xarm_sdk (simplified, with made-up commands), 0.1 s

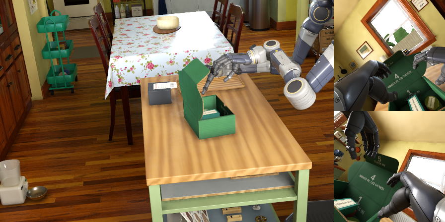R 650 -94 149, 56 67 -49, 40 30 87, 73, tips 15 -6 125, 24 81 125, 6 82 125, -10 40 66, -21 39 60. L 567 4 220, 64 9 -76, -76 -10 -65, 51, tips 15 -13 125, 21 -81 125, 4 -78 125, -13 -81 122, -28 -83 109. Base. Camera 778 1797 866, 1 -91 -40, -100 2 -7
right.set_servo_cartesian([649.7, -94.4, 149.3, 119.4, -5.6, 136.8])
right.set_gripper_position(647)
right.move_thumb(14.7, -6.4, 124.6)
right.move_index(23.7, 81.3, 125.5)
right.move_middle(6.5, 82.1, 125.3)
right.move_ring(-9.7, 40.0, 66.0)
right.move_little(-21.0, 39.4, 59.5)
left.set_servo_cartesian([567.2, 4.1, 219.7, -139.7, 0.3, -82.2])
left.set_gripper_position(449)
left.move_thumb(14.8, -13.4, 124.5)
left.move_index(20.9, -80.6, 125.2)
left.move_middle(3.9, -77.6, 125.4)
left.move_ring(-12.7, -81.0, 121.7)
left.move_little(-27.5, -82.6, 109.1)
base.move(0.0, 0.0, 0.0)

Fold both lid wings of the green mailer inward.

right.set_servo_cartesian([646.2, -108.4, 160.5, 119.7, -5.5, 136.5])
right.set_gripper_position(593)
right.move_thumb(14.7, 0.4, 124.9)
right.move_index(23.6, 80.7, 125.4)
right.move_middle(6.5, 81.3, 125.2)
right.move_little(-21.7, 39.4, 59.0)
left.set_servo_cartesian([558.2, 65.1, 213.6, -139.0, 0.0, -86.4])
left.set_gripper_position(459)
left.move_thumb(14.8, -13.3, 124.5)
left.move_index(20.8, -79.6, 125.4)
left.move_middle(3.9, -79.3, 125.2)
left.move_ring(-12.7, -81.2, 121.7)
left.move_little(-27.6, -82.4, 109.1)
base.move(0.1, -0.1, 0.0)
